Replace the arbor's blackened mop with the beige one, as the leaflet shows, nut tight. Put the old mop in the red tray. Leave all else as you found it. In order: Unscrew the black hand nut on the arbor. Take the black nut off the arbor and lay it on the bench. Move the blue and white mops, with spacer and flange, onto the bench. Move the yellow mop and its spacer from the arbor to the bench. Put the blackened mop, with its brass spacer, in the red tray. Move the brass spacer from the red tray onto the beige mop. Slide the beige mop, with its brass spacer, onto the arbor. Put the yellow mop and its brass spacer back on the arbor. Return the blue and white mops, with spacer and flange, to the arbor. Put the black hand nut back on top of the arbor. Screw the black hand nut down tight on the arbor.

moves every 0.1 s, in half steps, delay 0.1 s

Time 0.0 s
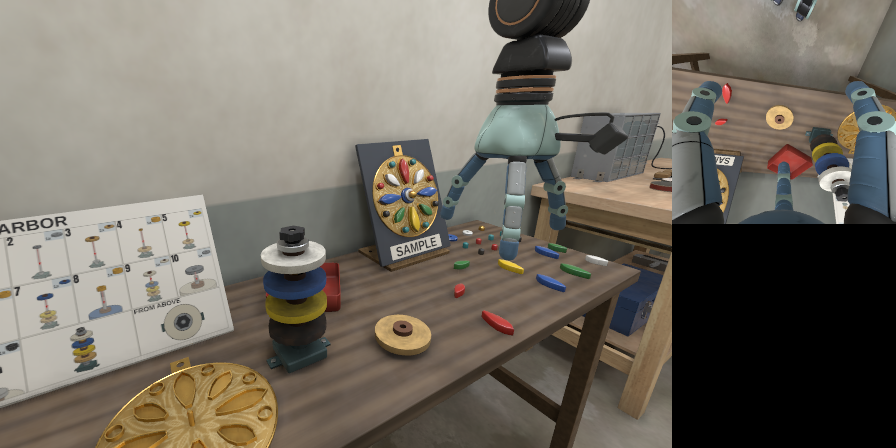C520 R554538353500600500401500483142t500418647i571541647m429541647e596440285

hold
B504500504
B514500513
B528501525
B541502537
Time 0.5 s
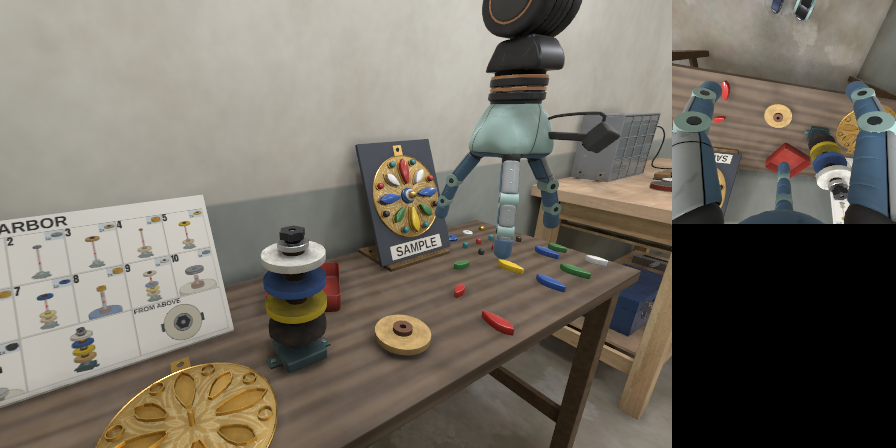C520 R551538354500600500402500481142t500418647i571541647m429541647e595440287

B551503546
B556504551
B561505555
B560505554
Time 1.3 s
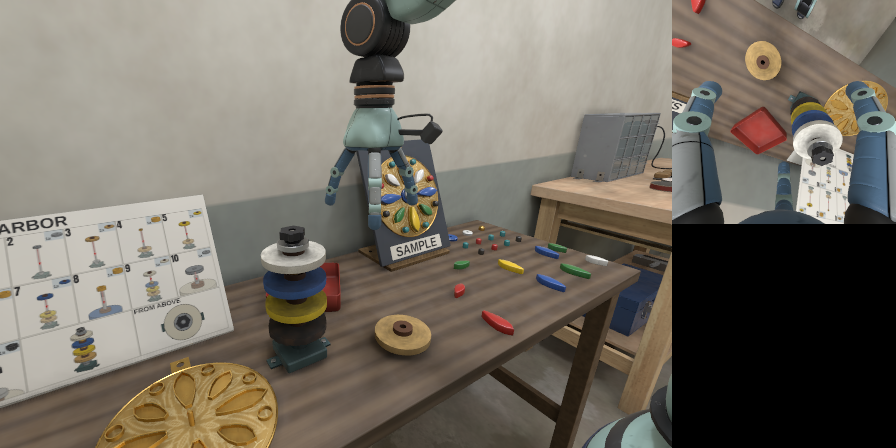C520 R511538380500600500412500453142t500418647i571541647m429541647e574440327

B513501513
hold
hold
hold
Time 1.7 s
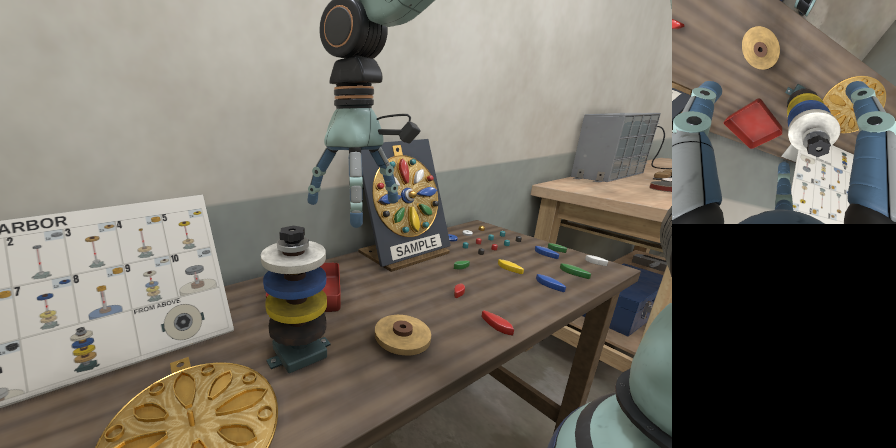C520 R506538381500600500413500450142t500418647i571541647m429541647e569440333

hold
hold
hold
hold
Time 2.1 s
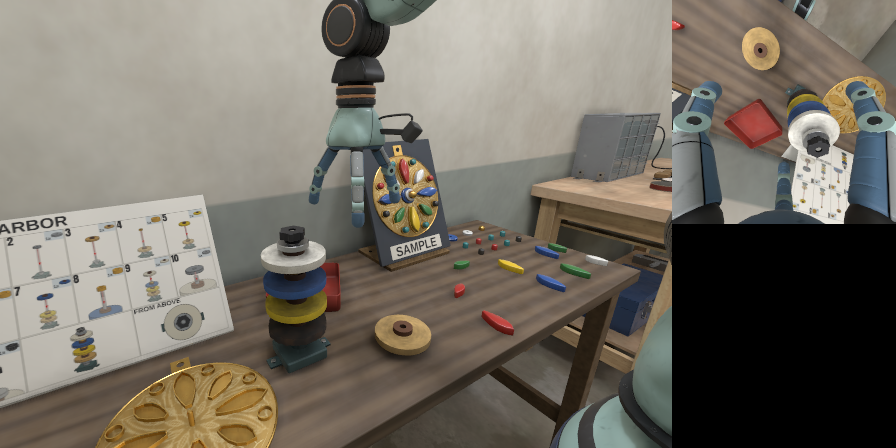C520 R507538381500600500413500450142t500418647i571541647m429541647e570440332

hold
R498500500500506500500t500501500i499500500m501500500
R490500499500538500500t500512500i490494500m510494500
R480498497500572500500
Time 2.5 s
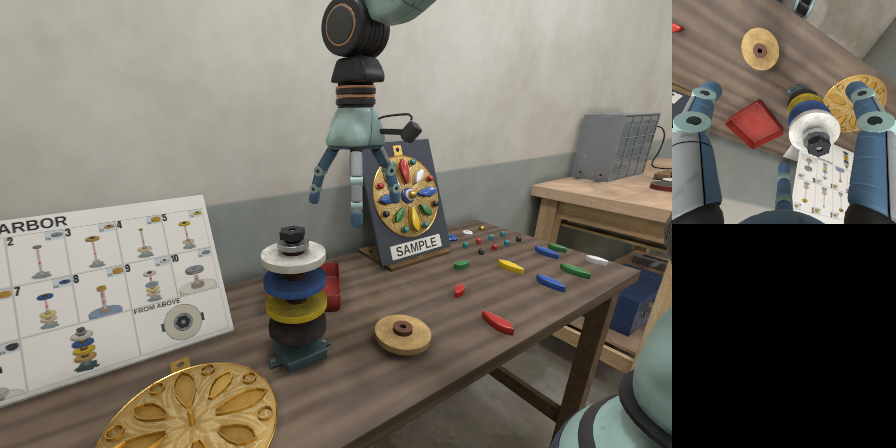C520 R506538381500600500411500455142t500419647i570541647m430541647e570440332

R476498497500588500500t500511499i491495499m509495499
R476500497500592500500t500507499i491495499m509495499
R476500499500592500500t500506500i490495500m510495500
R476500497500592500500t500505500i490494500m510494500
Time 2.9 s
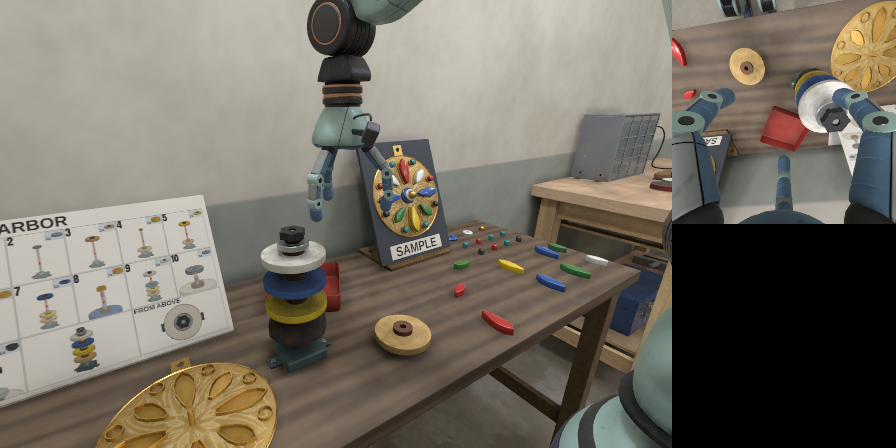C520 R500538381500600500404500528112t500434646i555532646m445532646e566441334

R476498497500590500500t500506500i489494500m511494500
R476498497500590502500t500507500i490494500m510494500
R476498499500590502500t500508500i490494500m510494500
R476500497500590500500t500508500i490494500m510494500
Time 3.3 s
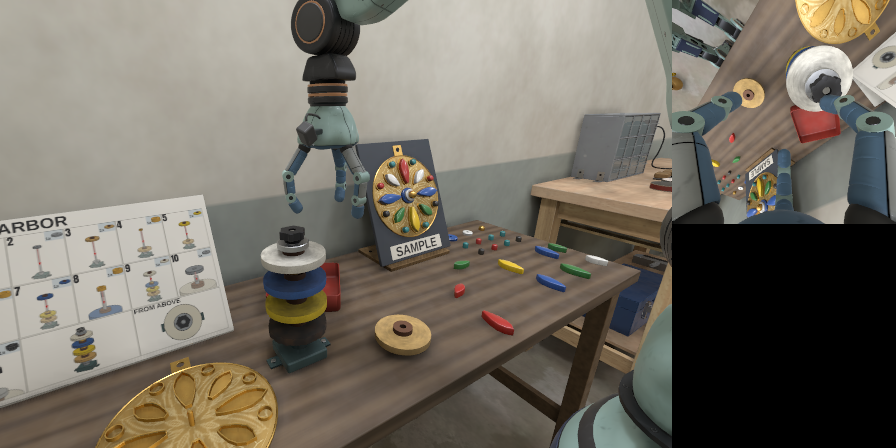C520 R495537380500600500445500583089t500442647i543525647m457525647e563442336

R476500497500590500500t500508500i490494500m510494500
R476498497500592500500t500509500i496497500m504497500
R476498497500590500500t500510500i496497500m504497500
R476500497500590500500t500512500i497498500m503498500
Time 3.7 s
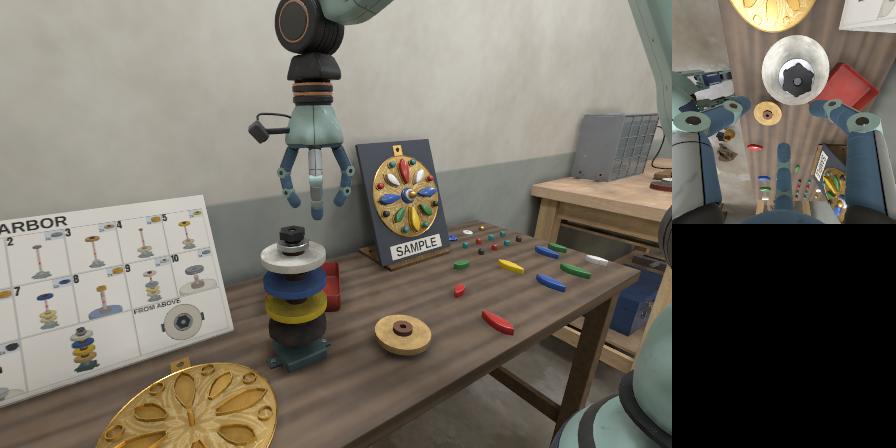C520 R490537379501600500511500599069t500453647i535520647m465520647e559444337

R476500497502590502500t500503500i494497499m506497499
R476498497502592502500t500513497i480489494m520489494
R478498497500590500500t500504499i495498499m505498499
R476498499500592500500t500515497i487492496m513492496
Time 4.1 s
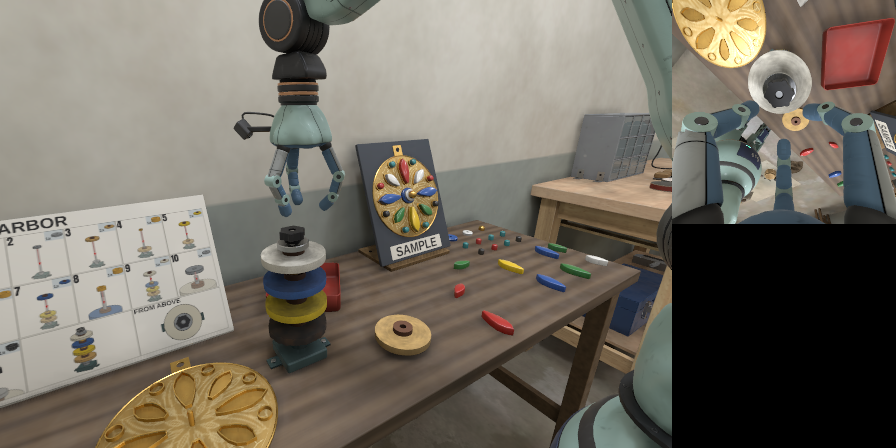C520 R484537379500600500572500569041t500465645i522513644m478513644e556445338

R476500499500590500500t500498502i510506503m490506503
R480500497500582502500t500496502
R488500499500550502500t500493502
R496498500500518500500
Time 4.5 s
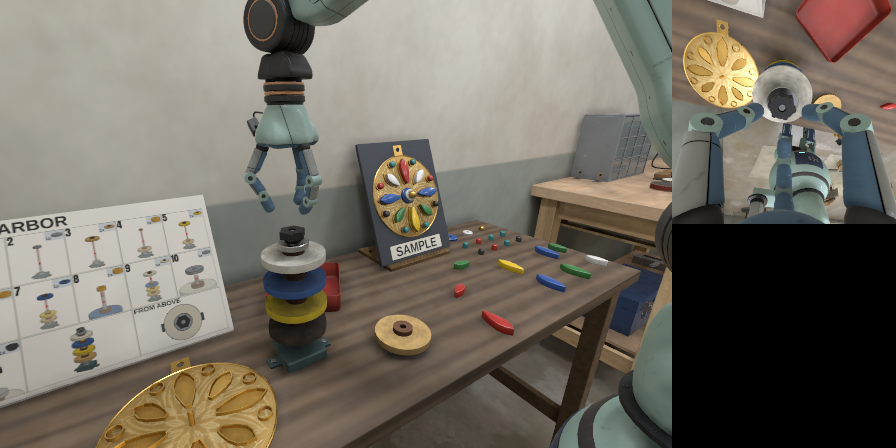C520 R480537379500600500598500520055t500463647i530518646m470518646e553447339

hold
hold
R500502498
hold
R500500500
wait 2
R500518498500518500500t500501500i499499500m501499500
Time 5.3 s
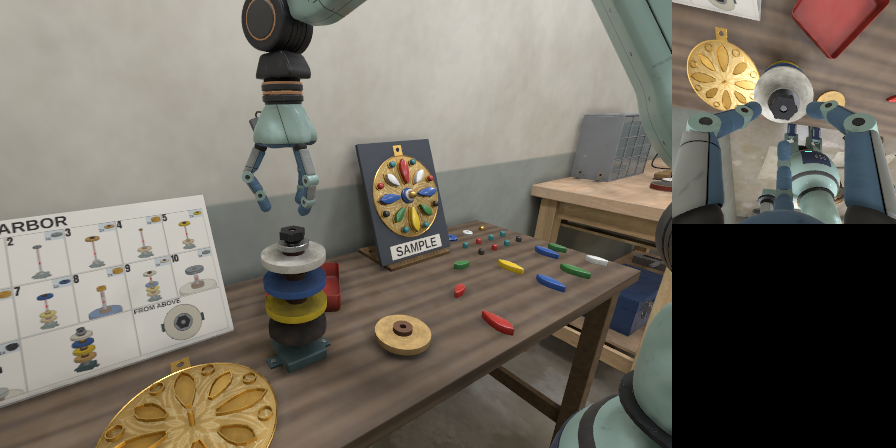C520 R480537378500600500598500519058t500463647i532519647m468519647e553447339

R500536496500534500500t500505499i495497499m505497499
R500542498500528500500t500501500i499500500m501500500
R500542500500512500500t500501500i500499500m501500500
R500534500i501501500m499501500
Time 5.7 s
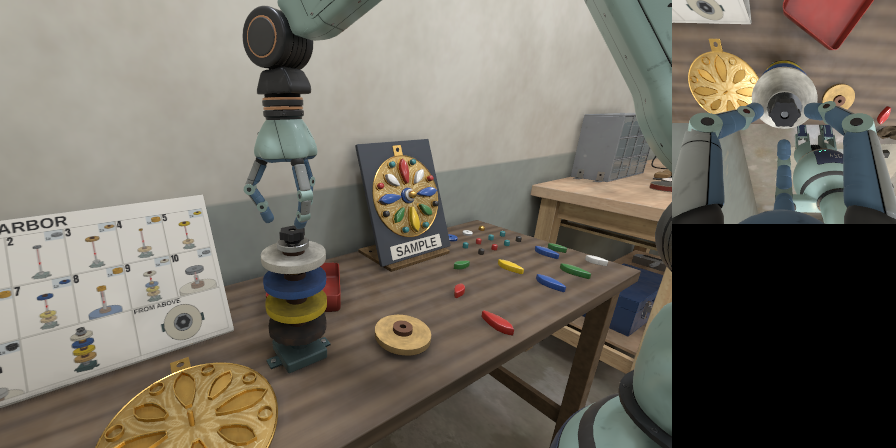C520 R480543378500600500600500502052t500466646i529517646m471517646e551448340

R500524500m499500500
R502514500
hold
hold
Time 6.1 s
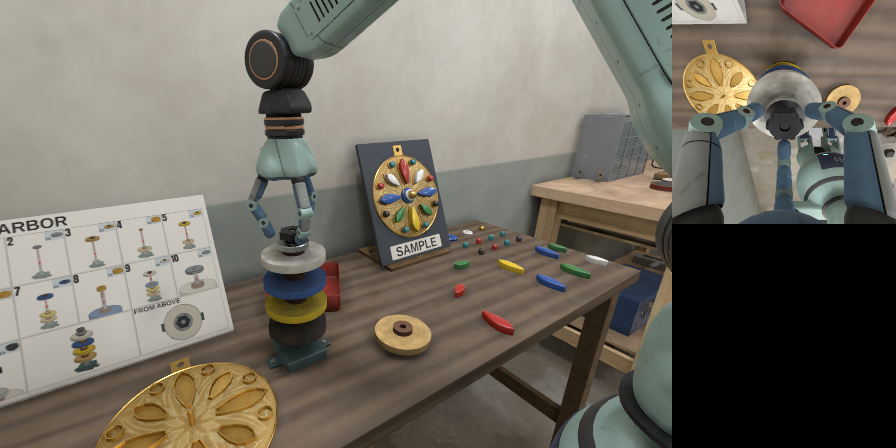C520 R480549378500600500600500501054t500465646i530518646m470518646e550449341

hold
Rt500506500i496497500m505497500
Rt500512500i490494500m510494500
Rt500512500m510494500
Rt500505500i491494500m509495500
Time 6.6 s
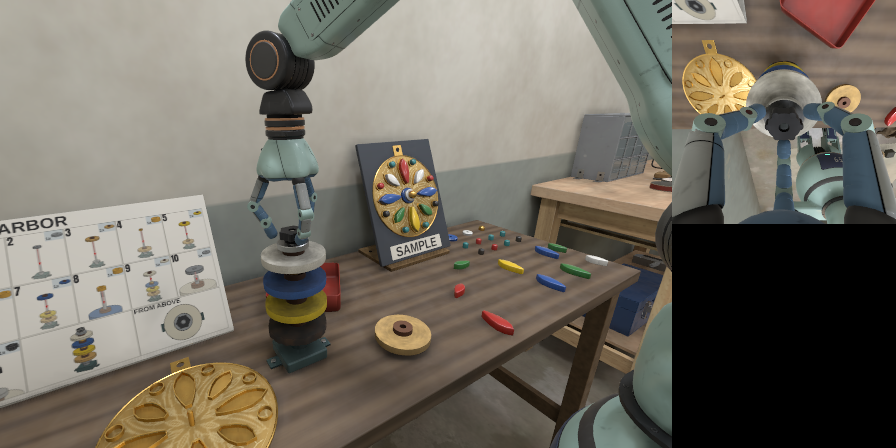C520 R480549378500600500600500501045t500470647i527516646m473515646e550449341

Ri496498500m500501500
Rt500507497i493496497m508495496
Rt500520491i479488488m523487487
Rt500524489i474485484m528484483
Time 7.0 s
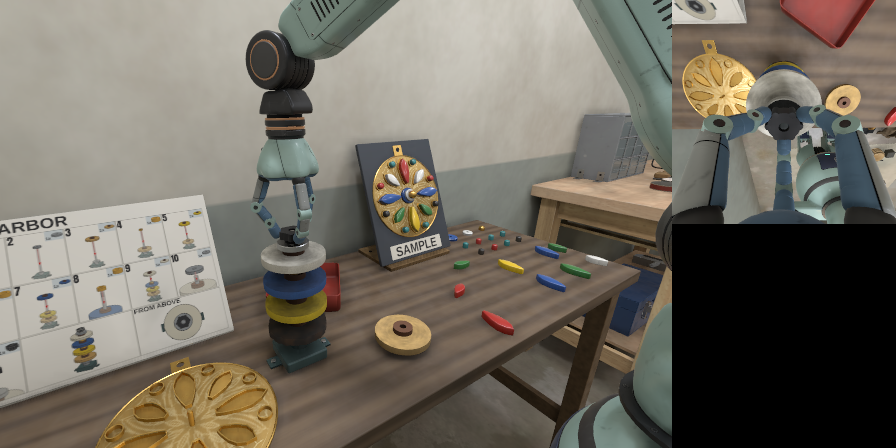C520 R480549378500600500600500501032t500476646i521512646m478512646e550449341

R500498500500494500500i474485484m528484483
R500498500500454500500i474485484
R500498500500410500500t500523489i473484483m529483482
R500498500500390500500t500521489i475484484m528484483
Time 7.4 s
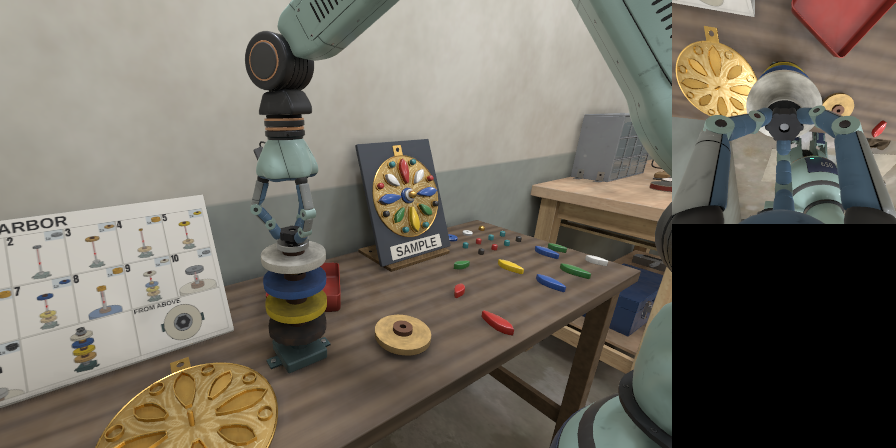C520 R480549378500600500597500526031t500478646i520512646m478512646e550449341

R500498500500390500500t500522489m529484483
R500498500500388500500t500524487i472482480m532483479
R500498500500386500500t500527485i469481477m535481476
R500498502500388500500t500528484i467480476m536481475
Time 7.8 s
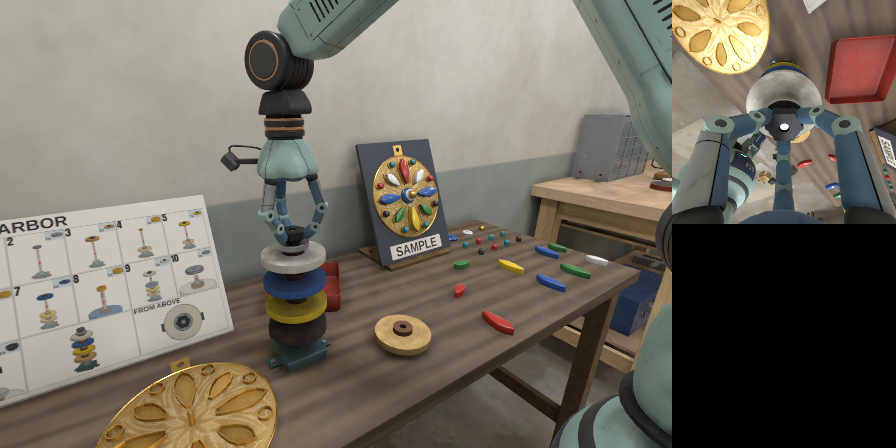C520 R480549378500600500535500594031t500478646i520512646m478512646e550449341

R500496502500388500500
R500496502500388500500i467481476
R498496502500388500500m535481475
R498496502500390500500
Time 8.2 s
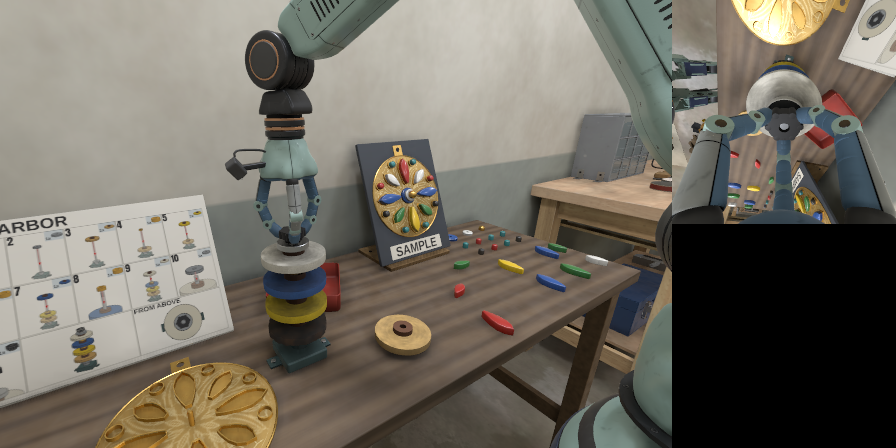C520 R480549378500600500452500588030t500477646i520511646m479512646e550449341

R498496502500388500500
R498496502500388500500
R498496502500386500500
R498496502500390500500
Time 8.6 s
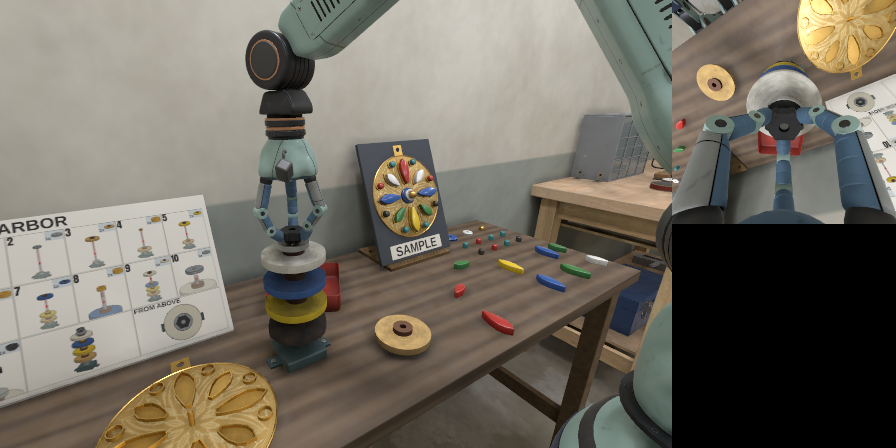C520 R480549378500600500402500521030t500477646i520511646m479512646e550449341

R496496502500390500500
R496496502500390500500
R496496502500388500500
R496496502500388500500
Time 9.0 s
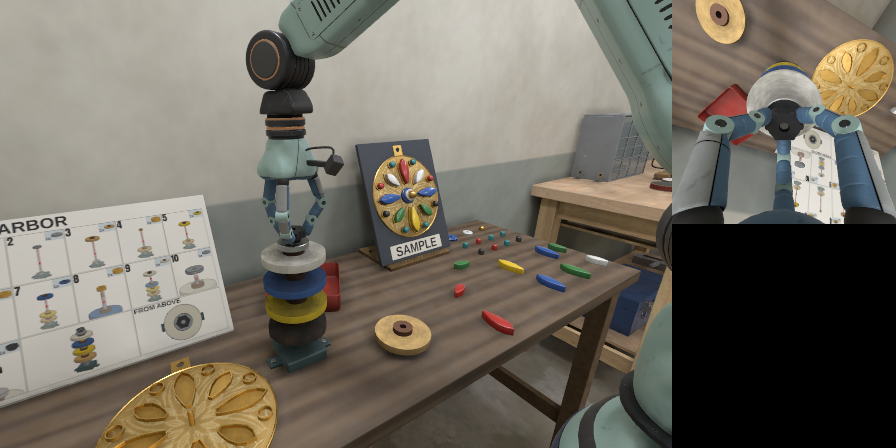C520 R480549378500600500420500440030t500477646i520511646m479512646e550449341

R496496500500388500500
R496496500500388500500m534481476
R498496500500388500500
R498496500500388500500
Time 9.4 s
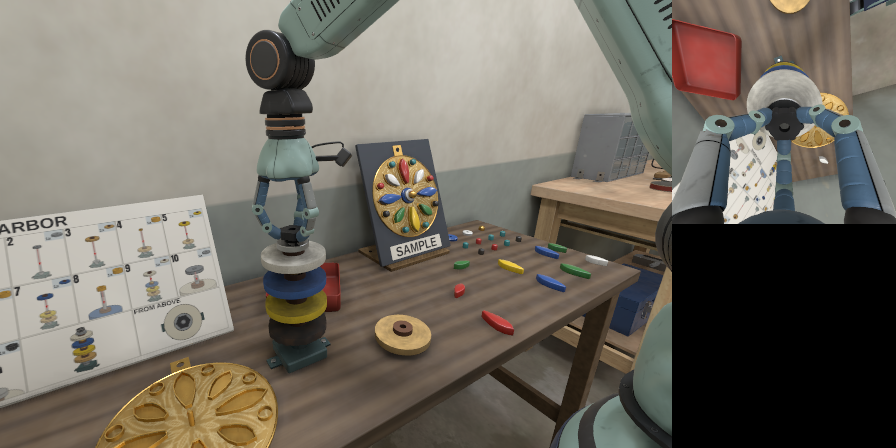C520 R480549378500600500482500402030t500478646i521511646m479512646e550449341

R498496500500388500500
R498496500500388500500
R498496498500396500500
R498496498500434500500
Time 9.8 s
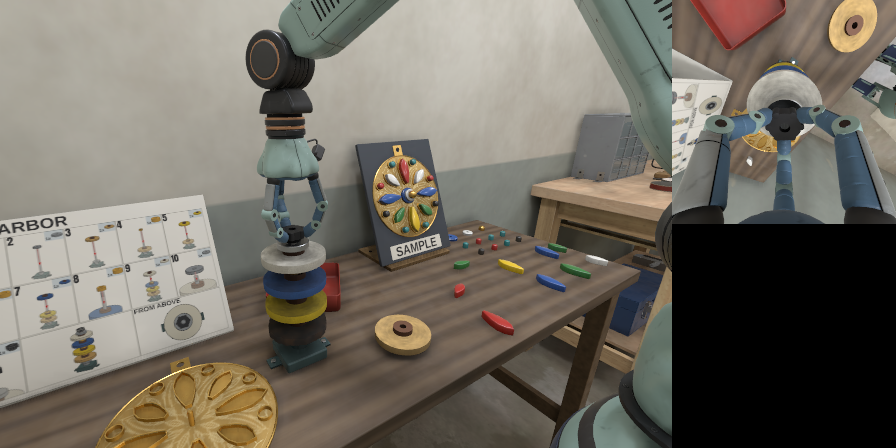C520 R480548378500600500562500421030t500478646i520512646m479512646e550449341

hold
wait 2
Rt500515493i481490490m519489490
Rt500499500i499500500m501500500
Rt500498500i502501500m498501500
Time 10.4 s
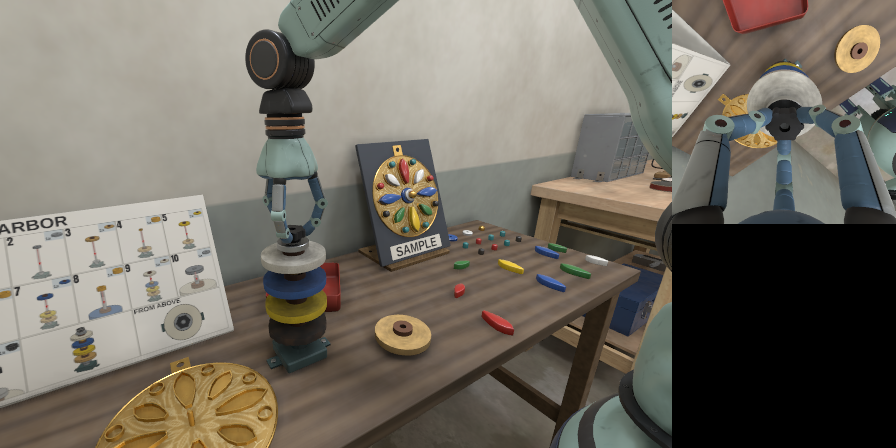C520 R480548378500600500575500434031t500478646i521512646m479513646e550449341

R500496500500500500500t500496500i503502500m497502500
Rt500491500i506504500m493504500
Rt500491500i507504500m493504500
Ri505503500m495502500
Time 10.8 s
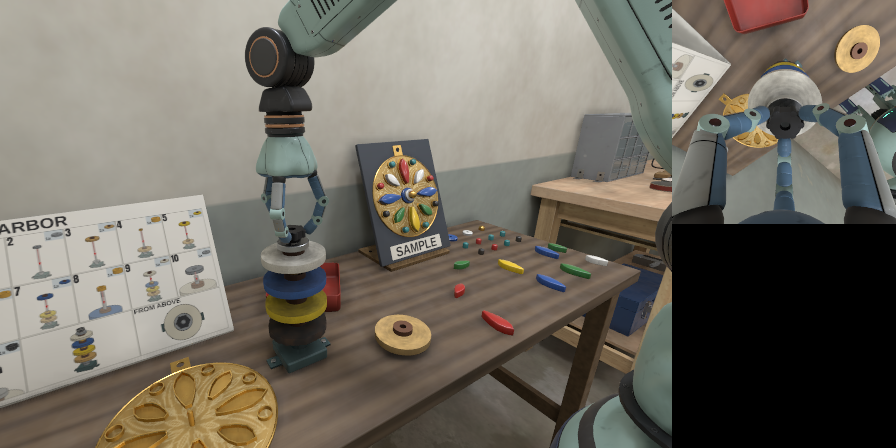C520 R480548378500600500575500434043t500471646i526515646m474516646e550449340

hold
R500500500500526500500
R500500500500572500500
R500500498500604500500
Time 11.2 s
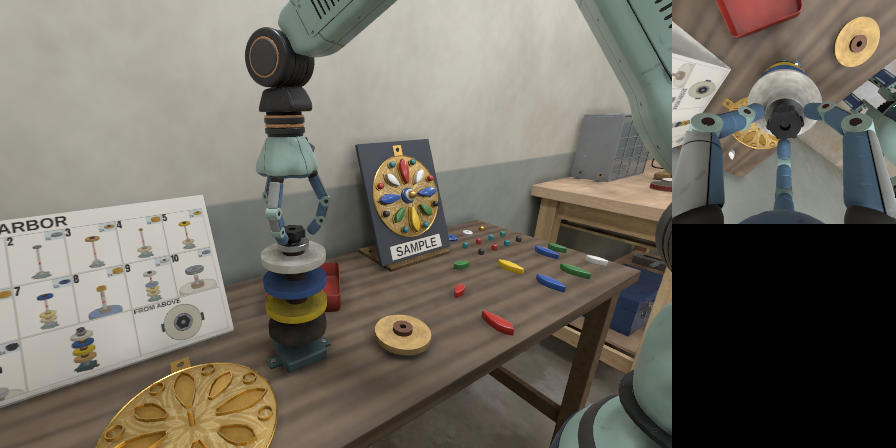C520 R480548378500600500564500423051t500466646i529517646m471517646e550449340

R500502498500612500500
R500502500500612500500
R500500500500612500500
R500500500500614500500
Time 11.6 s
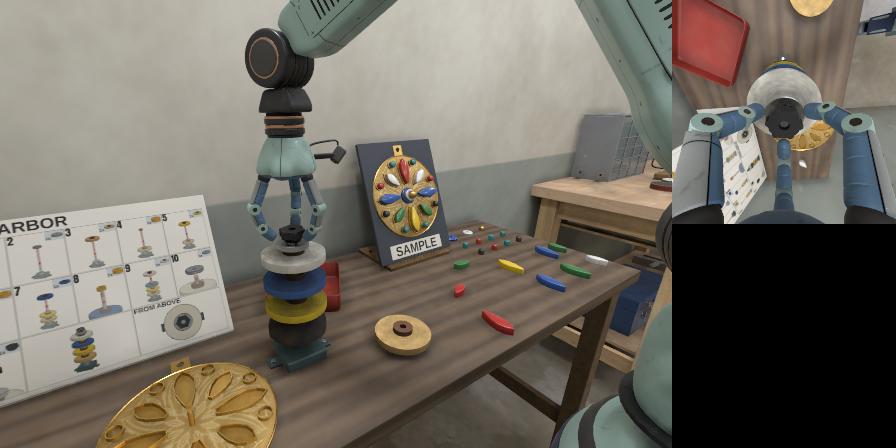C520 R480548378500600500484500401052t500466646i529517646m471517646e550449340

R500500500500616500500
R500500500500614500500
R500500500500612500500
R500500500500616500500
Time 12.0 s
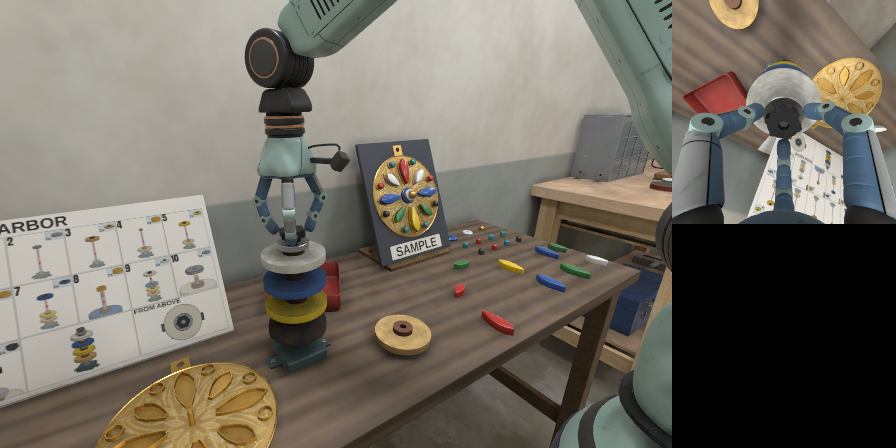C520 R480548378500600500414500450052t500466646i529517646m471517646e550449340

R500500500500612500500
R500500500500616500500
R500500500500614502500
R500500502500614502500
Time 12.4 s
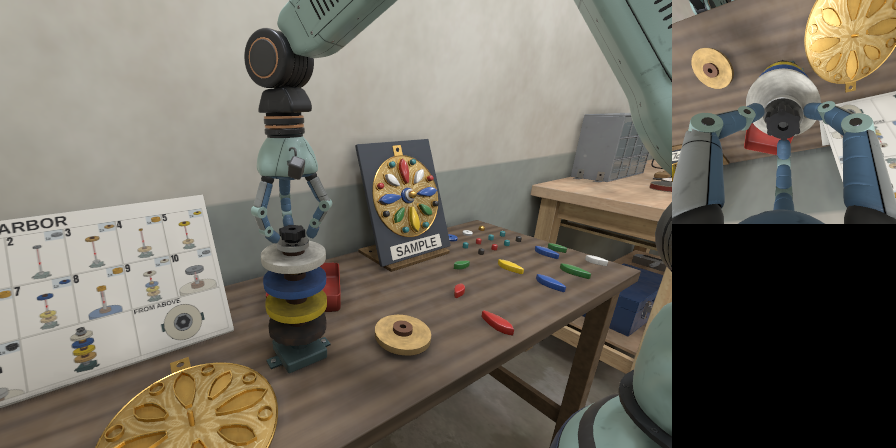C520 R480548378500600500410500543052t500466646i529517646m471517646e550449340

R500500502500614500500
R500500500500614500500
R500500500500612500500
R500500500500614500500
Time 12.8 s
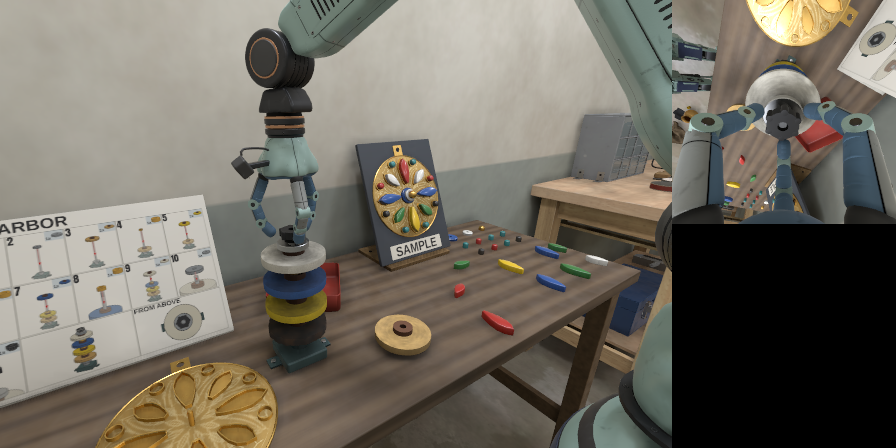C520 R480548378500600500475500597052t500466646i529517646m471517646e550449341

R500502500500614500500
R500500500500614500500
R500500500500612500500
R500500500500612500500
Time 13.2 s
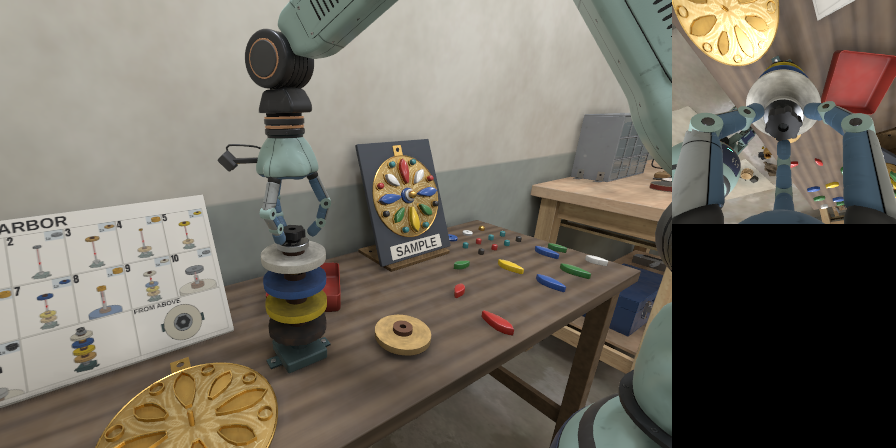C520 R480548378500600500558500581052t500466646i529517646m471517646e550449341

R500500500502614500500
R500500500502588500500
R500500498500540500500
R500500500500510500500
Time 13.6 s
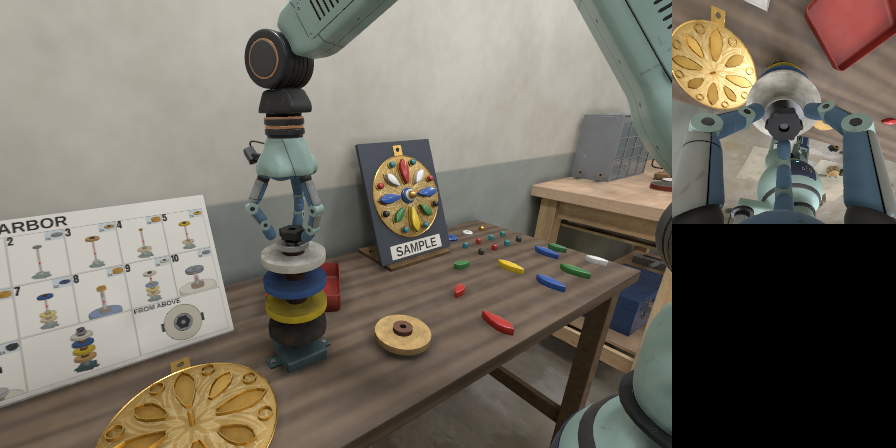C520 R480548378500600500594500534052t500466646i529517646m471517646e550449341

R500500500
hold
Rt500511500i490494500m510494500
hold
Rt500511500i490494500m510494500
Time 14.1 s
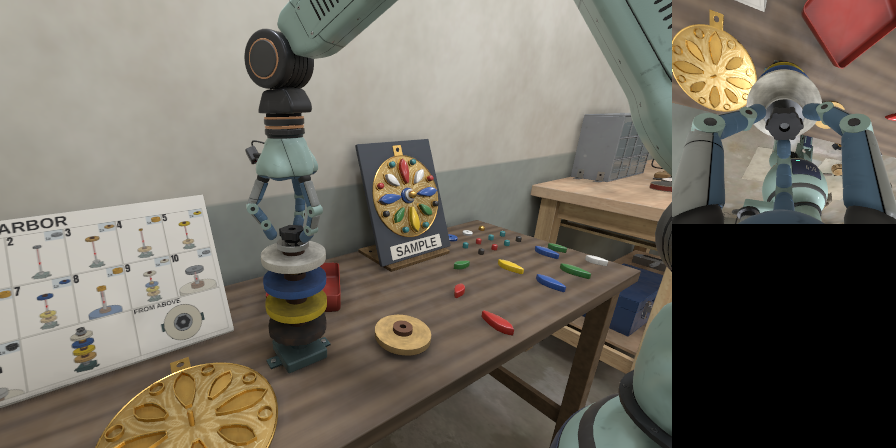C520 R480548378500600500595500532037t500474646i523514647m477513647e550449341

Rt500503499i495497498m505497498
Rt500514493i480489489m520489489
Rt500520489i473484482m528484482
R500500500500474500500m527485483
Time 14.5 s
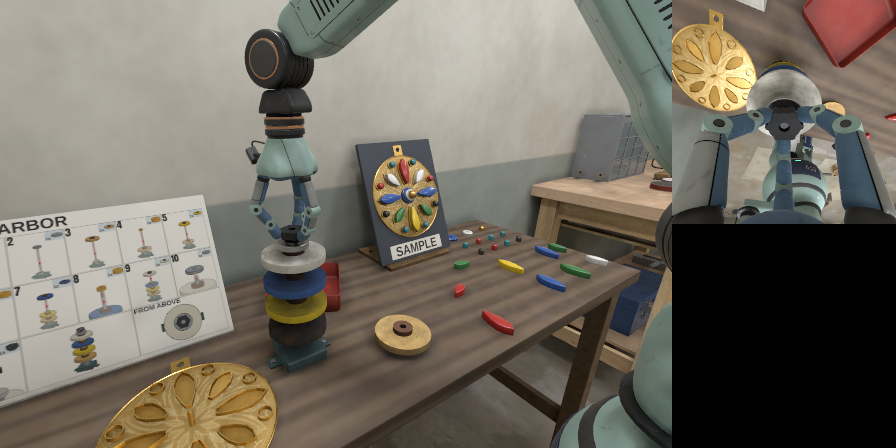C520 R480548378500600500595500532031t500477645i521512646m479512646e550449341

R500498500500428500500t500520490i473485483m527485483
R500498500500396500500m528485483
R500498500500388500500t500521489i472484482m530484481
R500498500500388500500t500524487i469482478m533483477
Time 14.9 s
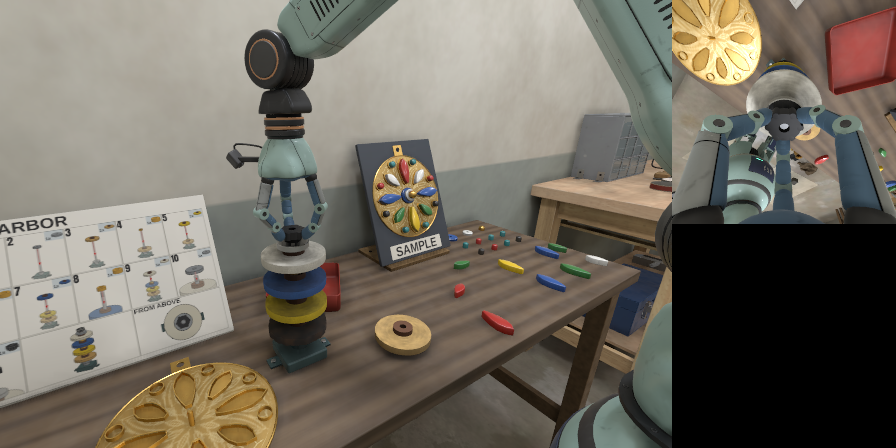C520 R480548378500600500561500579031t500477645i520512646m478511646e550449341

R500498502500386500500t500527484i466480474m537481473
R500496502498384500500t500528483i464479472m538480471
R500496502500386500500m538481471
R500496502500384500500
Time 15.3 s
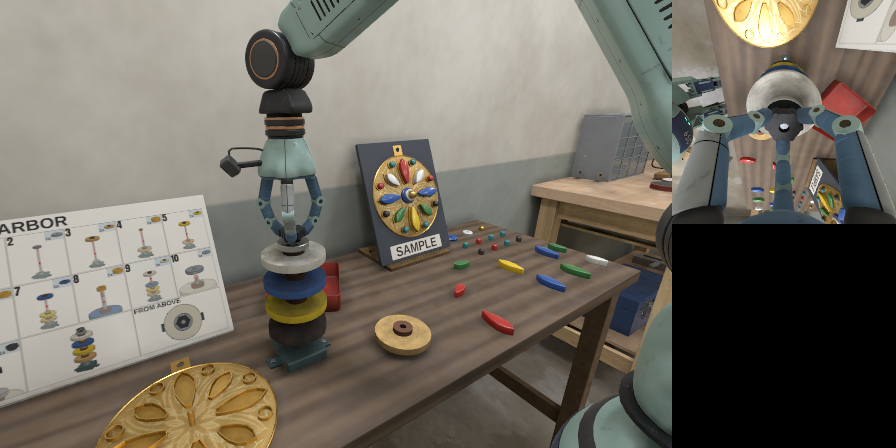C520 R480548378500600500480500598030t500477645i520512645m478511646e550449341

R500496502500384500500
R498496502500386500500
R498496502500386500500
R498496502500384500500
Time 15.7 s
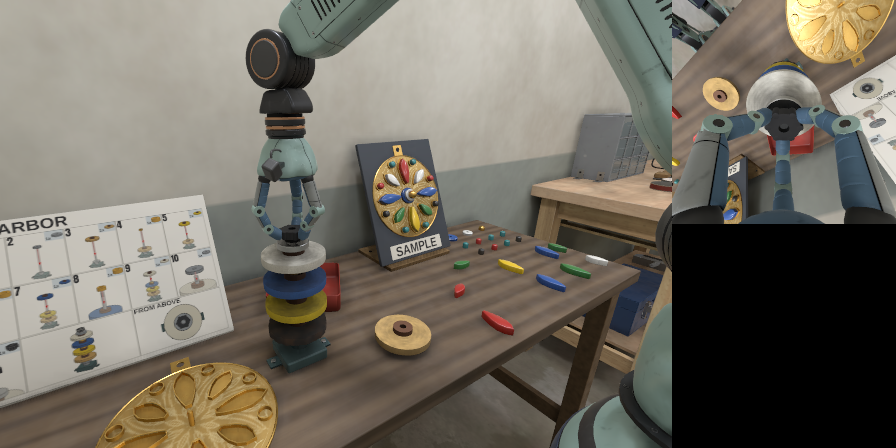C520 R480548378500600500412500547030t500477645i520511645m479511646e550449340

R498496502500386500500
R498496502500386500500
R498496502500386500500
R496496502500384500500
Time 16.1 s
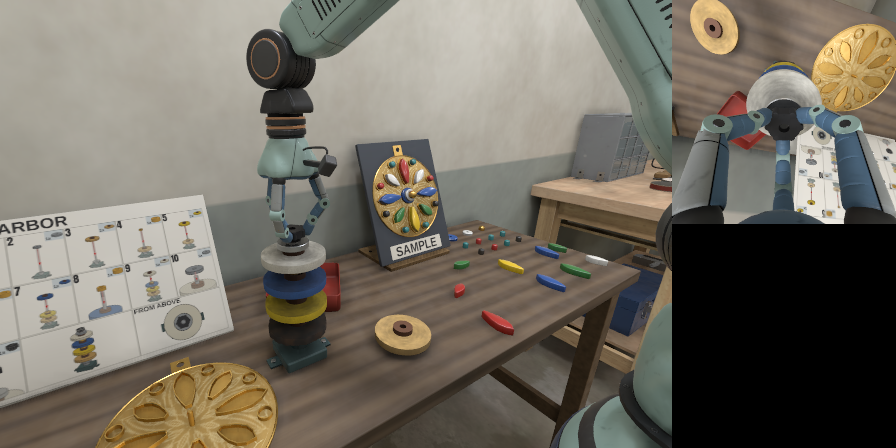C520 R480548378500600500407500463030t500477645i520511645m479511645e550449340

R496496500500384500500
R498494500500386500500
R498494500500388500500
R498494500500388500500
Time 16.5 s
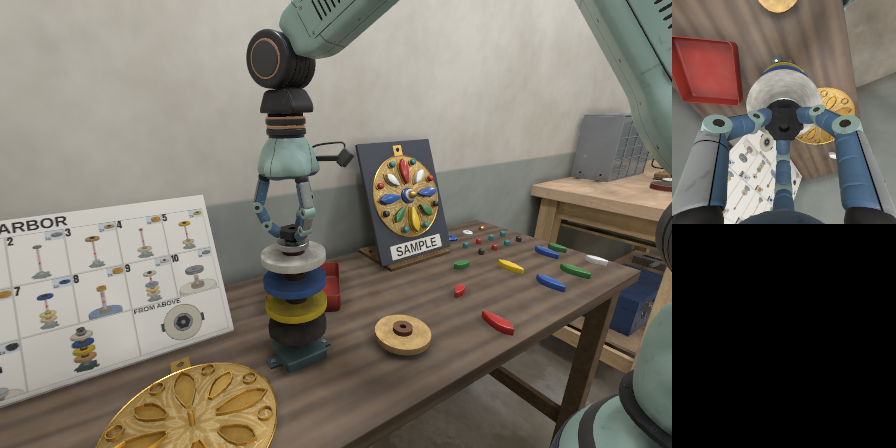C520 R480548378500600500480500402030t500477645i520511645m479511645e550449341

R498494500500386500500
R498494500500386500500
R498494498500386502500
R498494498500410502500
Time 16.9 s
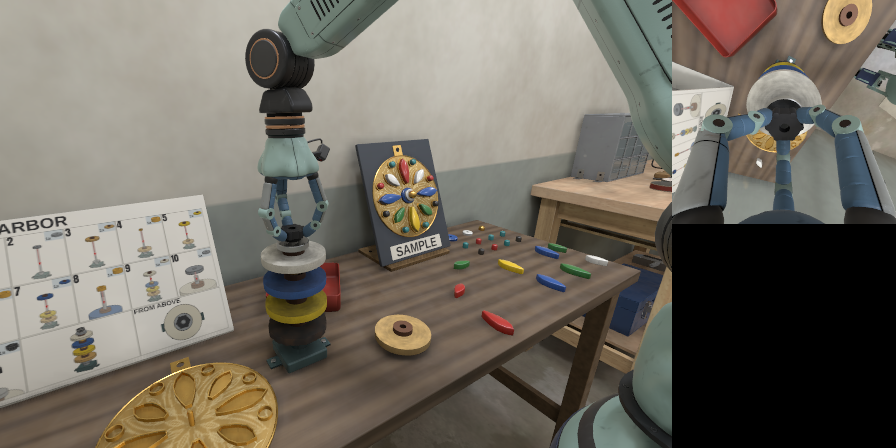C520 R480548378500600500563500422030t500478645i520511645m479511645e550449341

R498494498502460500500
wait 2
Rt500522489i471484481m530485481
Rt500508497i489494495m512494495
Rt500499500i501500500m499500500
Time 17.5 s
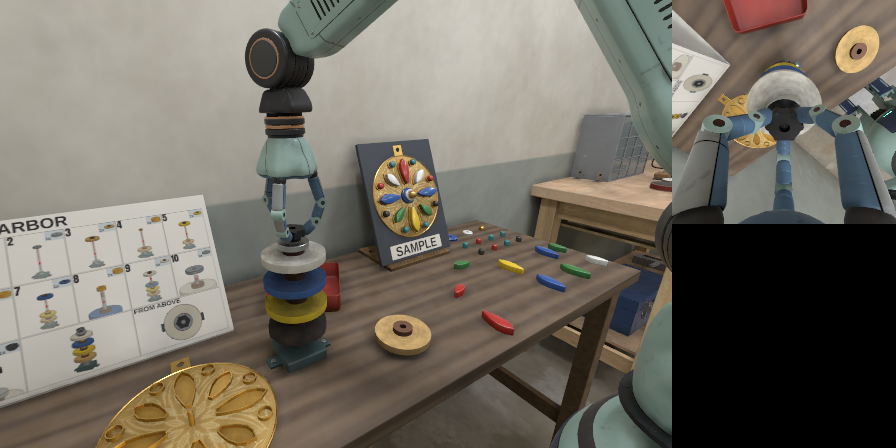C520 R480548378500600500575500434031t500477645i521512646m479511646e550449340

Rt500497500i502501500m497501500
Rt500495500i503502500m496502500
Rt500491501i506504500m493504500
Ri507505500
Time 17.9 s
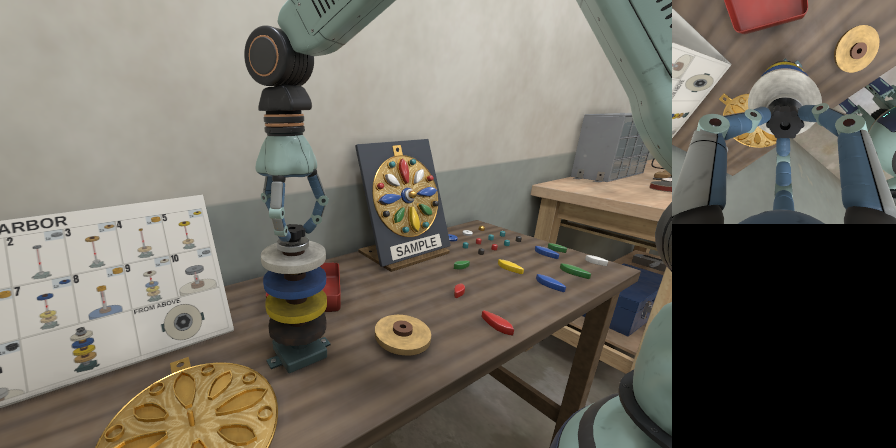C520 R480547378500600501575500434039t500473645i525514646m476513646e550449340

Ri505503500
R502502500498508500500i502501500
R502502500500548500500
R500500502500592500500
